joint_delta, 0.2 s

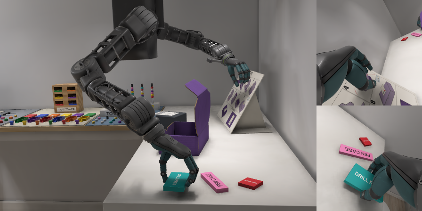R joints -48 34 54 82 86 -51 -51, 167 -731 37, 0 0 -100, 98 -19 0, 53, tips 15 10 125, 21 78 125, 4 78 125, -13 79 122. L joints 73 44 -95 116 49 -20 25, 462 -37 227, 17 -38 -91, -38 83 -42, 29, tips 15 -25 125, 21 -69 125, 4 -68 125, -13 -69 121. Torso joints 514. Base. Camera 176 -1709 422, -6 98 -17, 100 5 -5

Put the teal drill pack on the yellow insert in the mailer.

R486491547548479458538485t500515499i500491499m500494499r500499500 L500500499499500501499501t500500500i500500500m499500500r500500500 B500500500
